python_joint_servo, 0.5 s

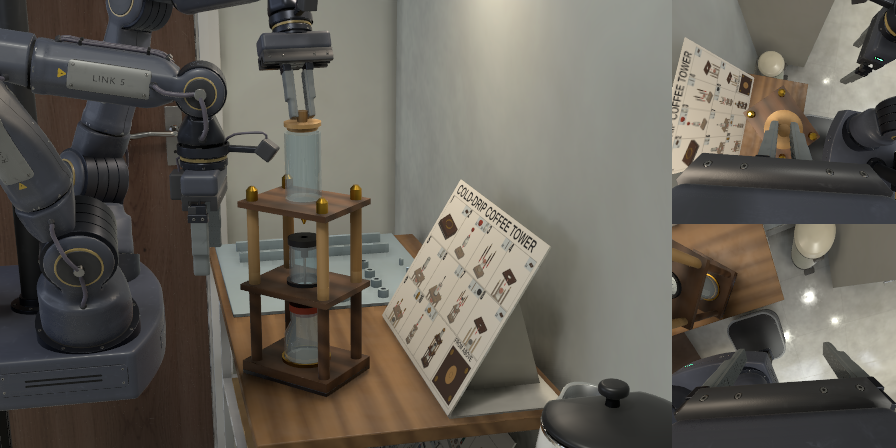R joints -2 -22 -10 119 -24 80 7, 241 -335 293, 0 0 -100, -20 -98 0, 110. L joints -51 31 -10 63 6 82 -43, 408 -122 445, 4 -40 -91, -100 -9 0, 16. Torso joints 506. Base. Camera 172 -1631 712, 18 94 -28, 98 -19 -1
right.servo_j([-0.026, -0.383, -0.178, 2.084, -0.417, 1.399, 0.128])
right.gripper.move(0.110)
left.servo_j([-0.896, 0.538, -0.172, 1.103, 0.111, 1.432, -0.747])
left.gripper.move(0.016)
torso.move(0.506)
base.move(0.000, 0.000, 0.000)

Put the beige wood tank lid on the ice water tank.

left.servo_j([-0.893, 0.531, -0.171, 1.149, 0.110, 1.393, -0.753])
left.gripper.move(0.008)
